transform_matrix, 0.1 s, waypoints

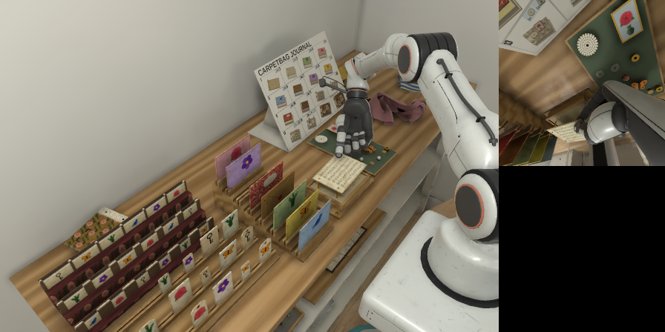R 498 -264 883, -35 92 -18, -9 -23 -97, 0, tips 21 58 176, 23 75 178, 9 64 89, -14 61 80, -31 59 73. Base. Camera 62 594 1634, 53 -55 -65, -74 -67 -3
matrix: 0.932 -0.086 -0.352 0.498 0.326 -0.226 0.918 -0.264 -0.159 -0.970 -0.182 0.883; gripper: 0.000; thumb: 0.021 0.058 0.176; index: 0.023 0.075 0.178; middle: 0.009 0.064 0.089; ring: -0.014 0.061 0.080; little: -0.031 0.059 0.073
base: 0.000 0.000 0.000

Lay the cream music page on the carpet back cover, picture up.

matrix: 0.933 -0.080 -0.350 0.498 0.325 -0.222 0.919 -0.264 -0.151 -0.972 -0.181 0.881; thumb: 0.026 0.091 0.160; index: 0.030 0.042 0.161; little: -0.030 0.058 0.073
base: 0.000 -0.001 0.000
